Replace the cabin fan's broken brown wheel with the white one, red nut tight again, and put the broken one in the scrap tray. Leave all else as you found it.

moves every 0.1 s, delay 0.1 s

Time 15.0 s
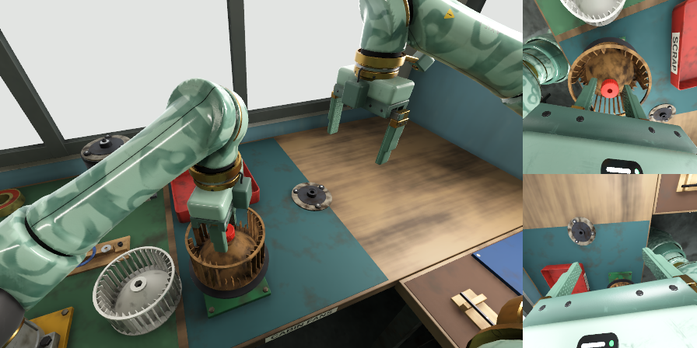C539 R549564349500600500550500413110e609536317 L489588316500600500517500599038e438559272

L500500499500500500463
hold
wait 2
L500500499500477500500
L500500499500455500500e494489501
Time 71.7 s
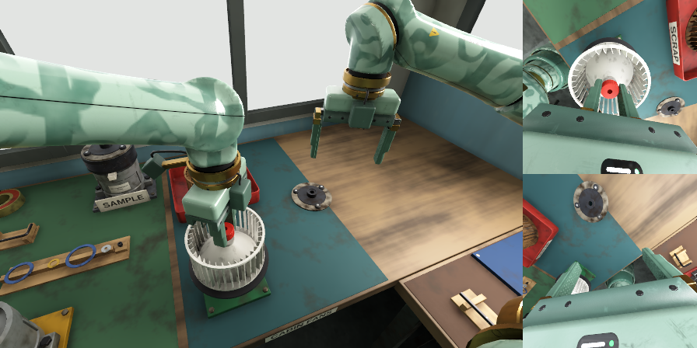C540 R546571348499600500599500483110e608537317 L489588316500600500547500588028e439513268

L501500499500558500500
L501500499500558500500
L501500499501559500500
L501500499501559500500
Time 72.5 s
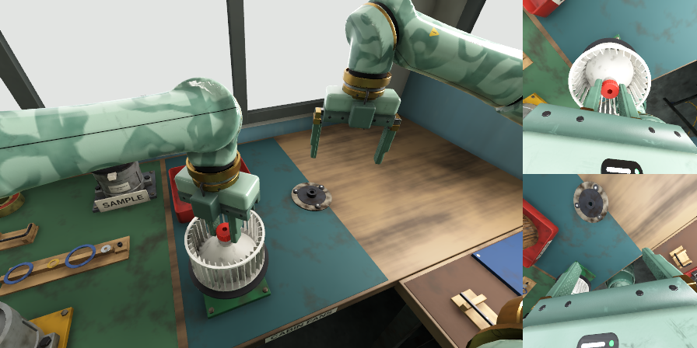C540 R546571348499600500599500483110e608537317 L489588316500600500576500436028e432531271

L500499499501558501500
L500499499501558500500
L500499499501558500500
L500499499501558501500e503524502
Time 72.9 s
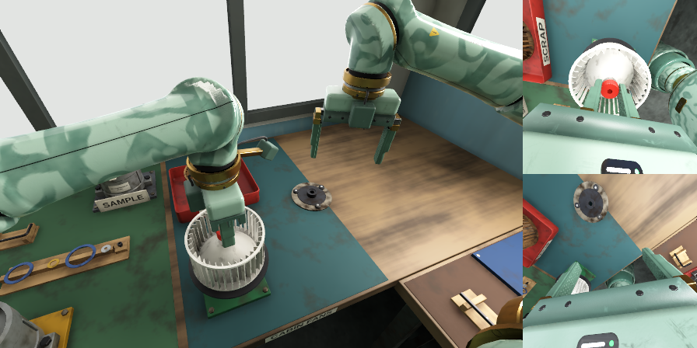C540 R546571348499600500599501483110e608537317 L489588316500600500514500401028e432540272

L500499499501558500500
L500499499501558500500
L500499499501558500500
L500499499501558500500
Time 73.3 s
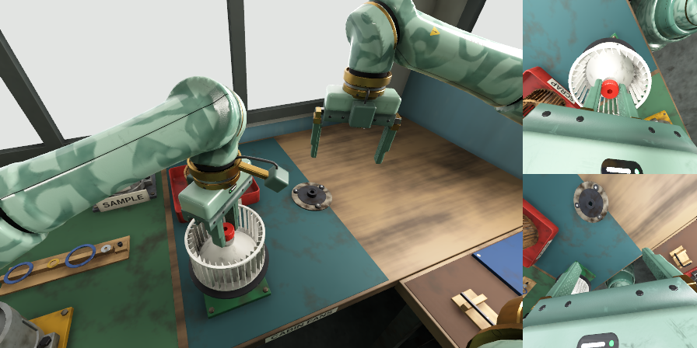C540 R546571348499600500599501483110e608537317 L489588316500600500436499423028e434549273

L500499499501558500500
L500499499501558500500e502510499
L500499500501558499500e500502500
L500499500501559499500e499501500
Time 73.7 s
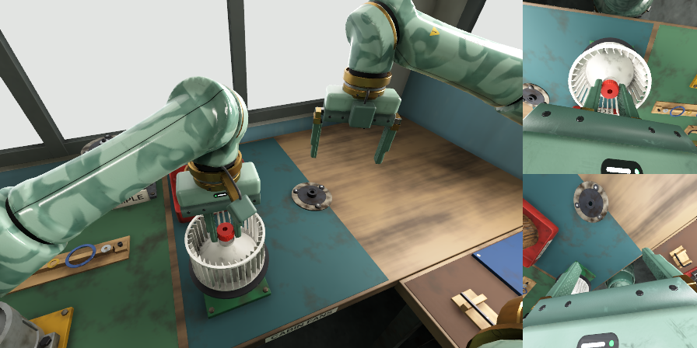C539 R546571348499600500599500483110e608537317 L489588316499600500400499496028e436553273

L500499500501559499500e499502500
L500499500501558499500e499502499
L500499500501558499500e499502499
L500499500501558499500e499501500
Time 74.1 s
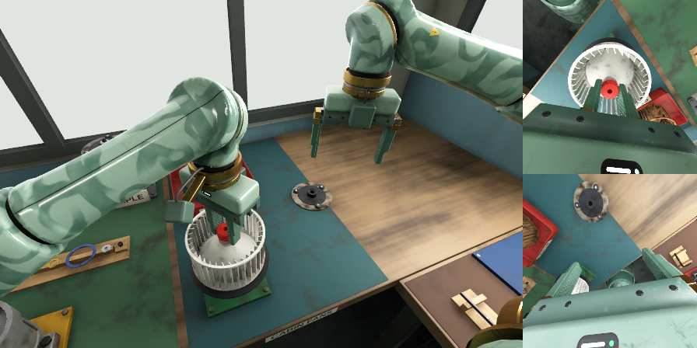C539 R546571348499600500599500483110e608537317 L489588316499600500439499579028e435553273

L501499500500558500500
L501499499500558500500
L501499499501555499500
L501499499500535499500
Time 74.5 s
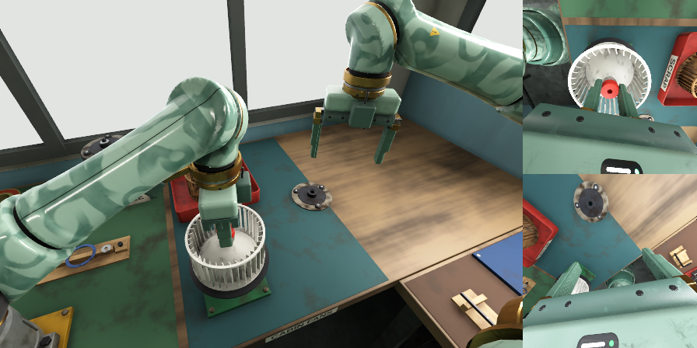C540 R546571348499600500599500483110e608537317 L489588316499600500512500599028e437557272

L501499499500514500500
hold
hold
L501499499500500500510
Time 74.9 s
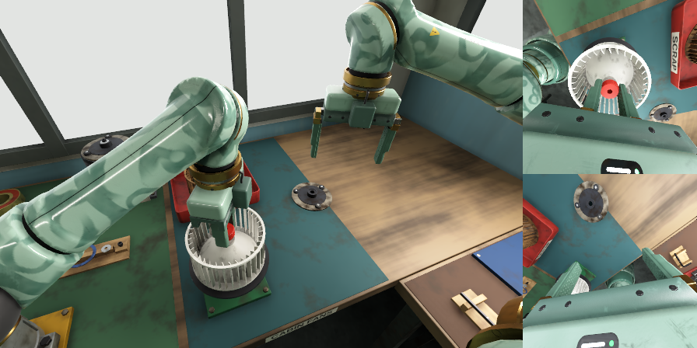C540 R546571348499600500599500483110e609537317 L489588316499600500518500598028e438558272

L501499499500500499509
L500499500500496500500
L499500500500476500500
L500500500500455500500
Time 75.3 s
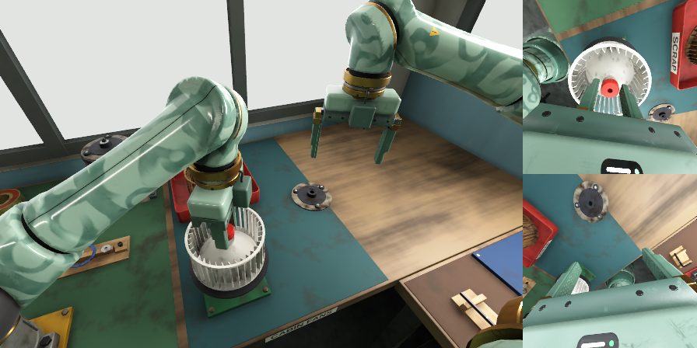C540 R546571348499600500599500483110e609537317 L490588316500600500505500600037e437557272

L500499499500444500500
L500499499500442500500
L500499500500442499500e493482500
L500499500500442499500
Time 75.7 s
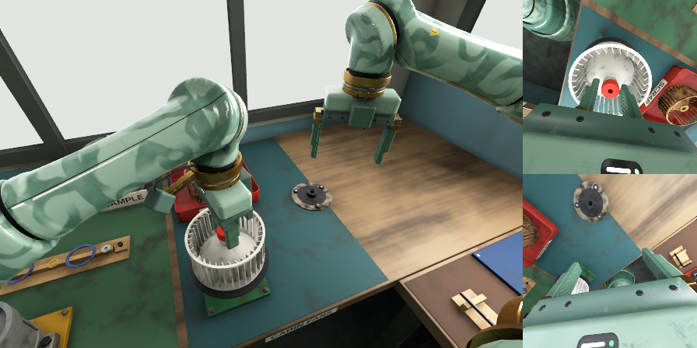C539 R546571348499600500599500483110e608537317 L490588316500600500430499571037e434549273

L500499499500442500500
L500499499500442500500
L500500499500442500500
L500500500500442499500
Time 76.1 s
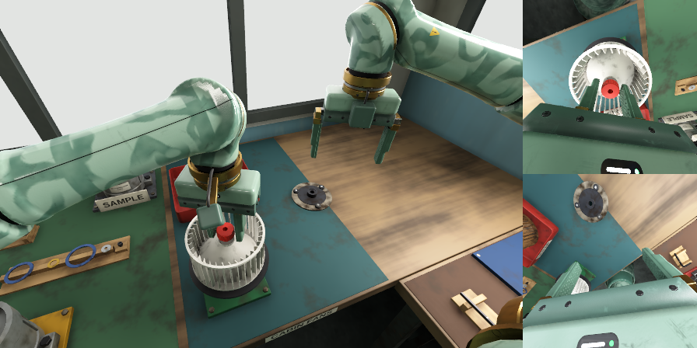C539 R546571348499600500599500483110e608537317 L490588316499600501400499496037e432540272

L500499500500442499500
L500499499500442499500
L500499499499443500500
L500499499499443500500
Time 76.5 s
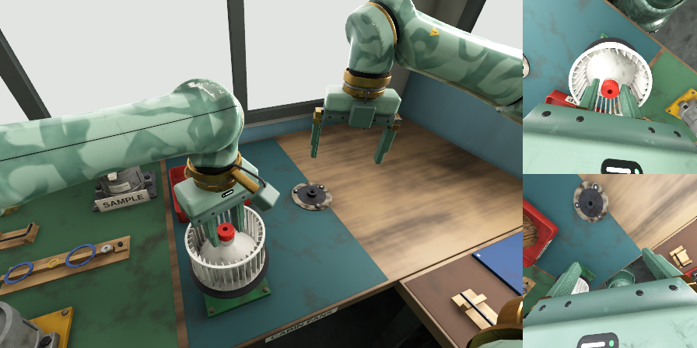C539 R546571348500600500599500483110e609537317 L490588316500600501436500423037e433531272

L500499500500442500500
L500500499500442499500
L500500499500442499500
L499499499500442500500
